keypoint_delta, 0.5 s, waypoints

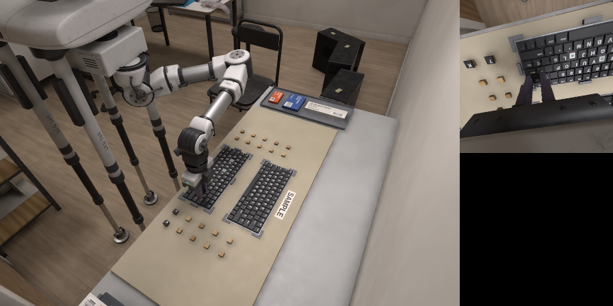R -131 750 571, 0 100 -1, 48 1 88, 17. Base. Camera 807, -4 71 70, 100 5 0

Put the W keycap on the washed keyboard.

R574502628500501506497501497
